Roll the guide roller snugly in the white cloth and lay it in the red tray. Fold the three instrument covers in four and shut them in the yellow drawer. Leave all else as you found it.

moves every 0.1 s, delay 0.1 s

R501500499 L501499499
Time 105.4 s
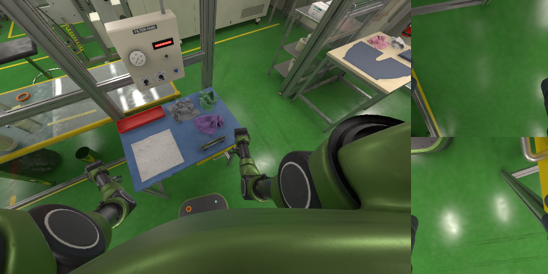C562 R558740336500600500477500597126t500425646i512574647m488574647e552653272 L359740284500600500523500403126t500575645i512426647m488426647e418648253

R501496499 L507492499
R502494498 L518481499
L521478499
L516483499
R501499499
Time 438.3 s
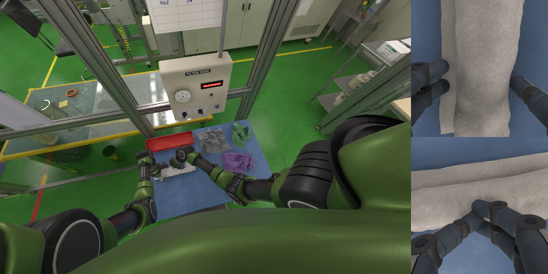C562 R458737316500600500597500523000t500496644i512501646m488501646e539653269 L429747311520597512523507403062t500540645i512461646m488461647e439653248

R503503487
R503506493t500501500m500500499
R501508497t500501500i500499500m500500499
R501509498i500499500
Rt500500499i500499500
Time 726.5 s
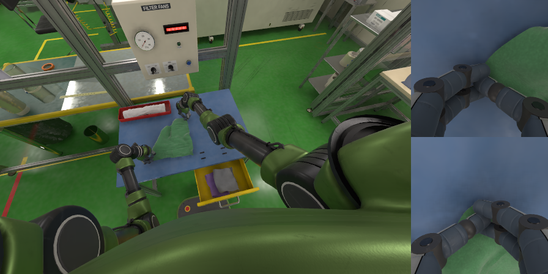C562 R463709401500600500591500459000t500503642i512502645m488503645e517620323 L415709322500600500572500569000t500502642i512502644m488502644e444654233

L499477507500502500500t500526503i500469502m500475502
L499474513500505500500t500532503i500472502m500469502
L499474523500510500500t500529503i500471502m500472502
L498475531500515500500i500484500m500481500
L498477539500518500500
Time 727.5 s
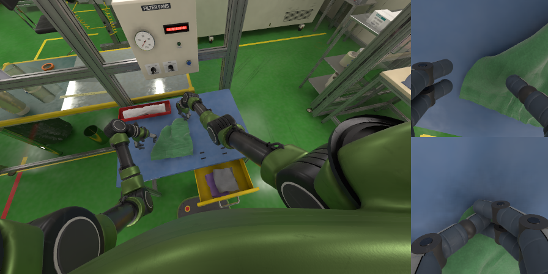C562 R463709400500600500591500459000t500503642i512502645m488503645e518621322 L414691345499600500592501540055t500536646i512465647m488464646e432649262

L508494550500519500500
L510496550500520500500
L510497550500520500500
L510497550501520500500
L510497551501520500500
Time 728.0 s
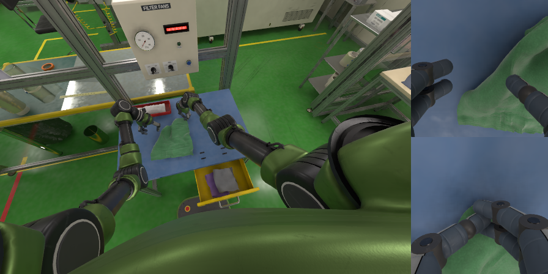C562 R463709400500600500591500459000t500503642i512502645m488503645e518621322 L417689366499600499599501512055t500536646i512465647m488464646e427637285

L509497548501519500500
L507497534500513500500
hold
hold
hold
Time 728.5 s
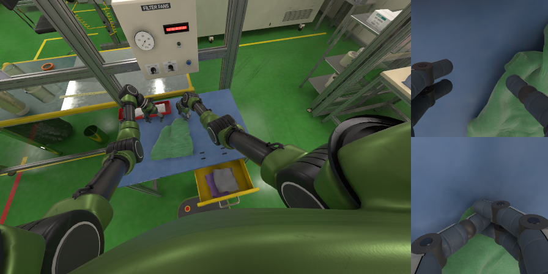C562 R463709400500600500591500459000t500503642i512502645m488503645e518621321 L420689381499600499600500492055t500536646i512465647m488464646e426623299

hold
hold
hold
L502499499
hold
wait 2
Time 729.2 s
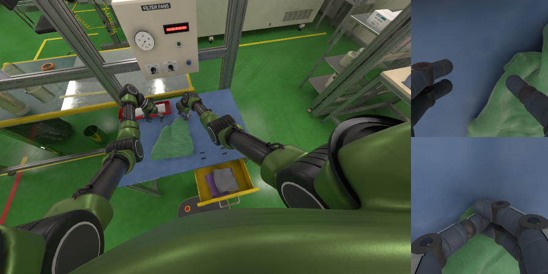C562 R463709400500600500591500459000t500503642i512502645m488503645e518621322 L420689381500600500600500493055t500536646i512465647m488464646e426624299

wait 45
L506503493500504500500
L511507488500507500500
L516511483500510500500
L516512483501511500500
L516513482500511499500
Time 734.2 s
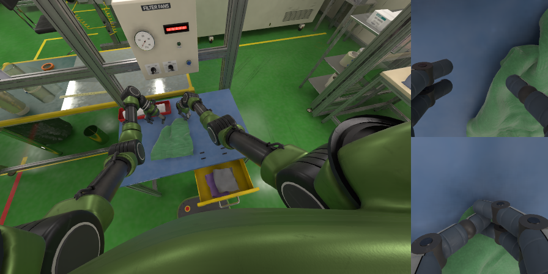C562 R463709400500600500591500459000t500503642i512502645m488503645e518621322 L424692377500600500599500483055t500536646i512465647m488464646e428628296

L516513483500511499500
L515515484500510500500
L514516486500509500500
L511518488500507500500
L509519490500505500500
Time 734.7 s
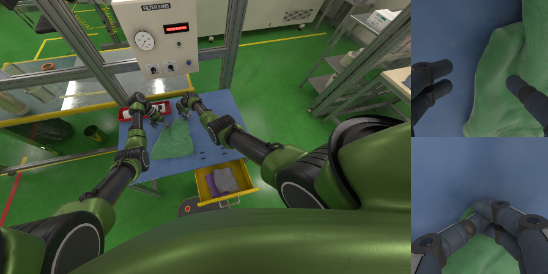C562 R463709400500600500591500459000t500503642i512502645m488503645e518621322 L429697371500600500596500470055t500536646i512465647m488464646e431632292

L506522492500503500500
L504522495
L502516497
hold
hold
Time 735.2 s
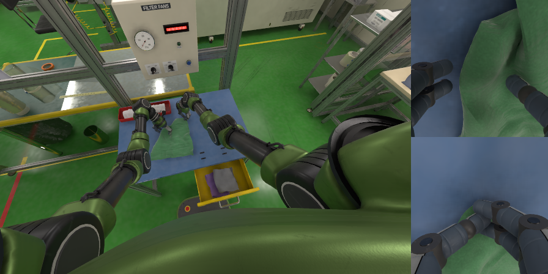C562 R463709400500600500591500459000t500503642i512502645m488503645e518621322 L431706369500600500594500467055t500536646i512465647m488464646e432632292

L501500499
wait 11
Lt500495500i500505500m500505500
hold
Lt500495500i500505500
Lt500495500i500505500m500505500
